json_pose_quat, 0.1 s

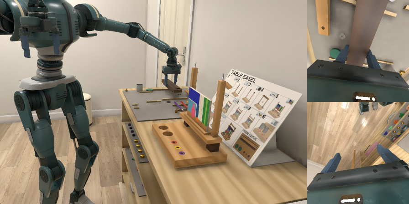R 302 -265 353, 0 0 -100, 0 100 0, 110. L 429 560 78, 0 0 -100, -70 -71 -1, 51. Base. Camera 1082 -827 483, -46 82 -33, 87 50 4
{"right": {"position": [0.302, -0.265, 0.353], "rotation": [0.000, 0.000, -1.000, 0.000], "gripper": 0.110}, "left": {"position": [0.429, 0.560, 0.078], "rotation": [0.003, -0.924, 0.381, -0.001], "gripper": 0.051}, "base": [0.000, 0.000, 0.000]}

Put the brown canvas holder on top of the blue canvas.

{"left": {"position": [0.443, 0.537, 0.121], "rotation": [0.002, -0.924, 0.381, -0.001], "gripper": 0.042}}
